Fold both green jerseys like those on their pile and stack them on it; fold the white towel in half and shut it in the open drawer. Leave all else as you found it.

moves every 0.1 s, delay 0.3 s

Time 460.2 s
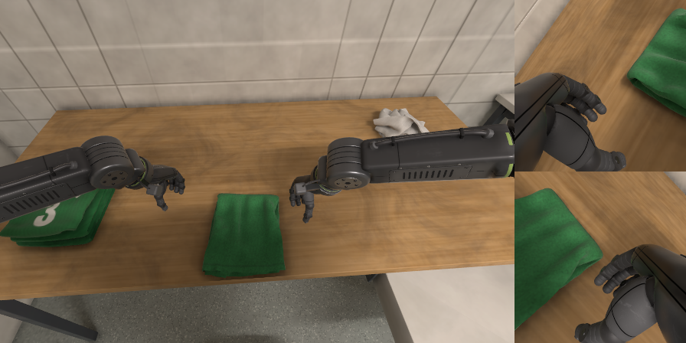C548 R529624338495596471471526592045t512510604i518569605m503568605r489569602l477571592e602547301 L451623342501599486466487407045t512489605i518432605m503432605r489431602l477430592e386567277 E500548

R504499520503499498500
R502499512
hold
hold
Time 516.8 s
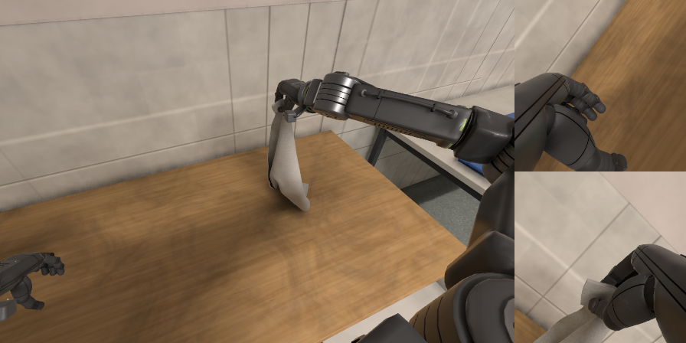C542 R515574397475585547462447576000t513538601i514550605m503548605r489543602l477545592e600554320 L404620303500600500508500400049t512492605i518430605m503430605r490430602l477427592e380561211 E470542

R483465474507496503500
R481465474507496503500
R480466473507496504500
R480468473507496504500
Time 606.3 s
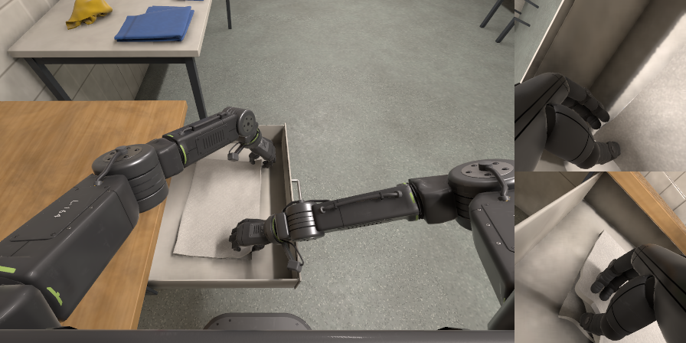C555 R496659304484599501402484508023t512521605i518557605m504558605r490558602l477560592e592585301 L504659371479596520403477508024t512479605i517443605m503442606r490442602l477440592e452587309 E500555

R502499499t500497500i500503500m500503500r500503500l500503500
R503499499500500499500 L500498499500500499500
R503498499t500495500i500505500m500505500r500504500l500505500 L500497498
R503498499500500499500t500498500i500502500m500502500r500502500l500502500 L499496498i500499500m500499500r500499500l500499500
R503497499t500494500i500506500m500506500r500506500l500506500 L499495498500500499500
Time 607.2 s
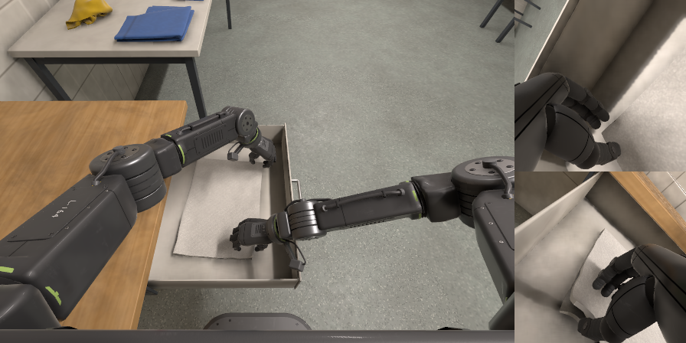C555 R498658304486599501401486508034t512516605i518563605m504563605r490563602l477565592e593583301 L504658371480596519403478508025t512479605i517442605m503442606r490442602l477440592e451587309 E500555

R504484500500501500500 L497484498500500497500t500501500m500499500r500499500l500499500e488493503
R503474499500501501500 L496476497500501496500e481490504
R503466499500501502500e510477503 L494469497500500495500t500502500i500499500m500498500r500499500l500499500
R503460500500501503500m500501500 L492463497499500495500
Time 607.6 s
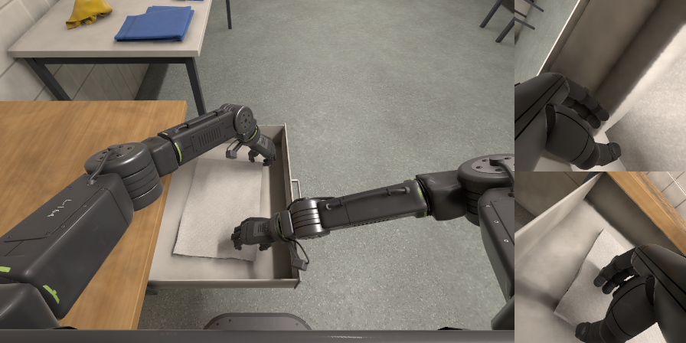C555 R499656304487599501401486508044t512511605i518568605m504568605r489568602l477570592e595581301 L504655371482596519402480508026t512480605i517441605m503441606r490441602l477439592e448585309 E500555

R504459500500501503500t501500500l500499500 L491461496499500495500i500499500r500499500l500499500
R505463500500501503500 L491461496499500495500
R506469500500501503500t500502500i500499500m500499500r500499500l500498500 L490464496499500495500
R508475500500501503500t500506500i500497500m500498500 L488467495499499495500
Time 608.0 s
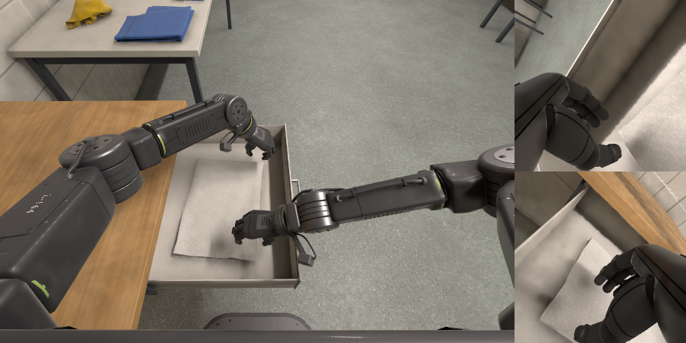C555 R501644304484599502402484509048t512509605i518569605m504569605r489570602l477572592e599573301 L502645370487597519401485508029t512481605i517440605m503440606r490440602l477438592e439581310 E500555

R510479500501501504500t500502500i500498500r500498500 L486469494499498495500
R513482501501501504500t500505500i500497500l500499500 L484471491499497496500
R515483501501501504500t501510498i500494499m500496499r500498500l500498500 L482472490498497496500
R517485501500502505500t500502500i500499500m500499500 L480473488498496496500
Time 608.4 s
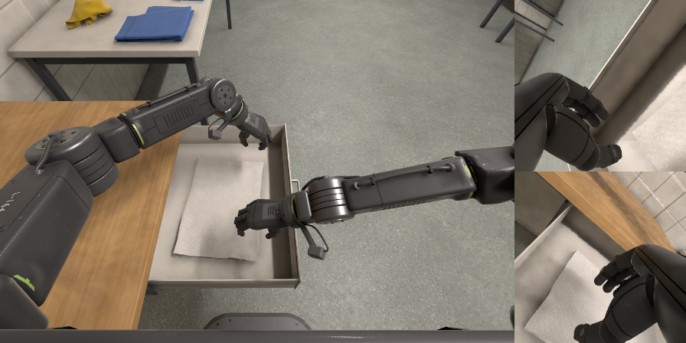C555 R503634305481598502402481510045t513510605i518568605m504569605r490569602l477570592e603568300 L500633369492598518401491508030t512482605i517440605m503439606r490439602l477438592e432578310 E500555

R519486500500502505500t500506500i500497500m500497500r500498500l500498500 L478474488498495496500
R521487501500502505500t499495501i500501501r500498500 L477474487499494496500e469489489
R522489500501502505500t500498500i500499500m500498500r500497500l500499500 L475475486499494496500
R522491501501502506500r500498500l500498500 L475475485498494497500
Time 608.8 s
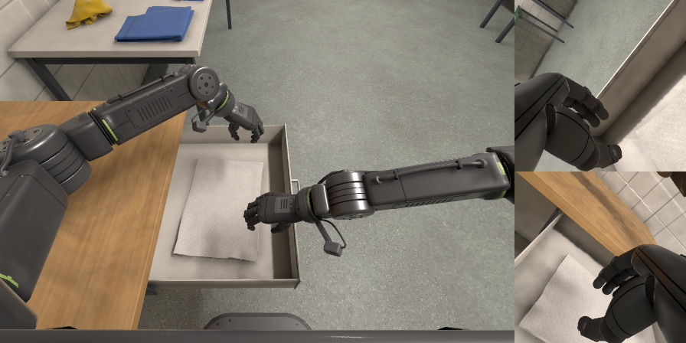C555 R509628306475597503404475512035t513518604i518564605m504566605r490567602l477568592e611562294 L493622365497599517400496503030t512482605i517440605m503439606r490439602l477438592e420575306 E500555

R522493501501502506500t500501500i500498500m500498500r500498500 L475477485498493497500
R521494501501502505500t500505500i500498500m500499500l500498500 L475477485498493497500
R521496501501502505500t500502500m500498500r500498500 L476478486499493496500
R520498500501502505500t500505500i500498500m500498500r500498500l500498500 L476478485499494496500
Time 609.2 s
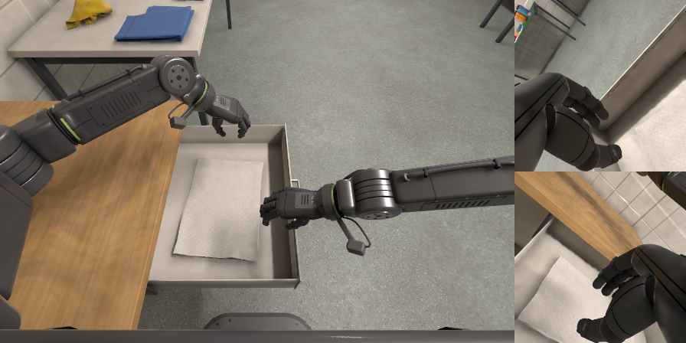C555 R516623306468595505406468514036t513515604i518563605m504564605r490564602l477566592e617555288 L485614361500599516400501496030t512482605i517440605m503439606r490439602l477438592e409571301 E500555

R520499501501502505500t501509498i500494499m500496499r500497500l500497500e505482492 L476479485499494497500
R520500501501502505500t500501500i500499500m500499500r500498500e508493487 L476479485499493497500
R520501500501501505500t500505499i500497500m500498500r500498500l500497500e511503482 L476480485499492497500
R520501500501501506500t499496501i500501501e514507478 L476480484499492497500
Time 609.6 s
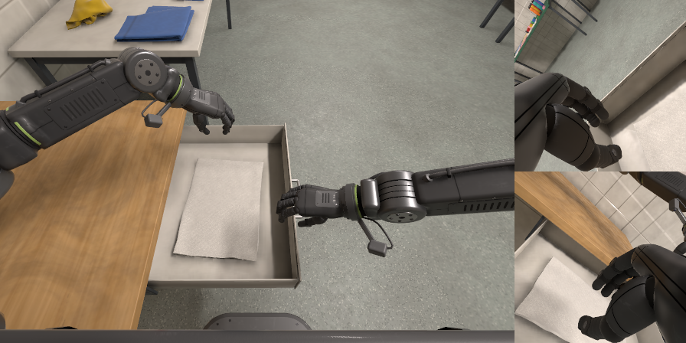C555 R524622307462592507409461516029t513519604i518561605m504562605r490562602l477564592e620547284 L476606356503599515401505487030t512482605i517440605m503439606r490439602l477438592e400568295 E500555

R520501499501501506500t499498500i500499500m500498500r500498500l500498500e513510477 L476481483498492497500
R521502500501502506500t500501500i500499500m500499500e512509477 L475481483498491497500
R521503500501502506500t500500501i500498500m500498500r500498500l500498500e512509477 L475482483499491497500
R521503500501502506500t500504500i500497500m500499500e511510478 L475483483499491497500
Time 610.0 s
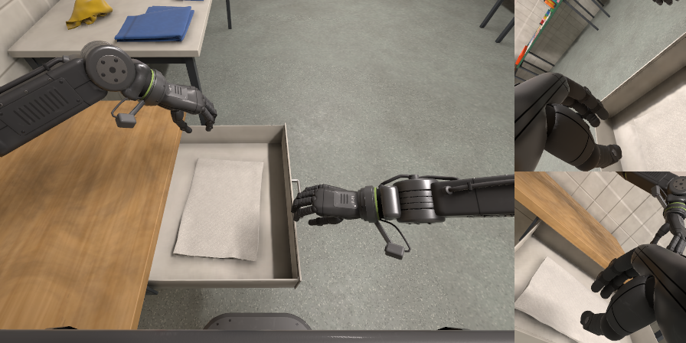C555 R530622308456589509413455517024t513523604i518559605m504560605r490560602l477561592e624549277 L468599351505599514403508478030t512482605i517440605m503439606r490439602l477438592e391565287 E500555

R521503500501502506500t500500501i500498500m500498500r500498500l500498500e508510478 L475483482499491497500
R520504500501502506500t500504499i500498499e507510480 L476484483499491497500
R519504500501501505500t500499500i500499500m500498500r500498500e504510484 L478486484499491498500
R515504500501501504500l500499500 L482489487499493498500
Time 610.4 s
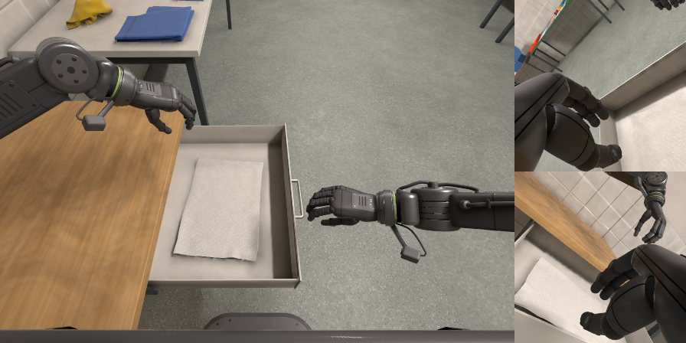C555 R537623308449585511417448519021t513523604i518556605m504558605r490558602l477559592e628552269 L459593345507599514406512467030t512482605i517440605m503439606r490439602l477438592e384562277 E500555

R511503500501501503500 L486492490499495499500
R507502500t500499500 L492496494499497499500
Ri500501500 L496498497
hold
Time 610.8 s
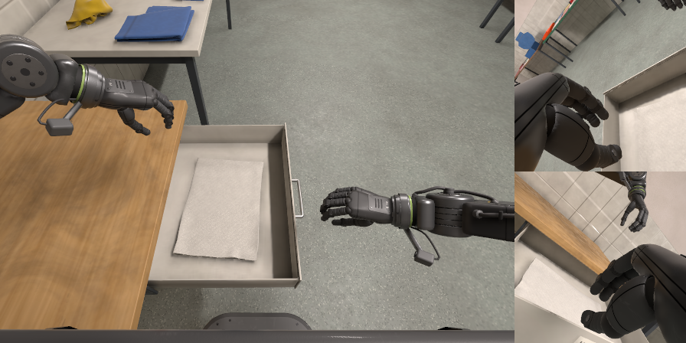C555 R543624309445582513420443519019t513524604i518555605m504556605r490556602l477558592e630555264 L453589341509599514410514459030t512482605i517440605m503439606r490439602l477438592e381559270 E500555

hold
hold
R500504499501500501500t500502500i500499500l500499500
R500509499501500503500t501507498i500496499m500498499r500498500l500498500
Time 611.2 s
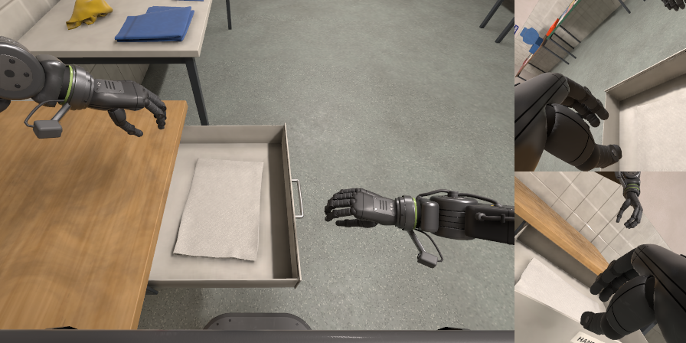C555 R545625309444581514421442520020t513523604i518556605m504556605r490556602l477558592e630555263 L451588339509599514411514456030t512482605i517440605m503439606r490439602l477438592e380558267 E500555

R500515499501500504500t500502500i500499500m499500500e497513506
R499521499501500505500t501509498i500495499m500498500r500497500l500497500e496518508
R499525499502500506500t499498501i500500501m500499501e494524509
R497528499502500507500t500501500i500499500m500499500r500497500l500497500e493525511
R497528499502500507500t500509497i500495498m500497499
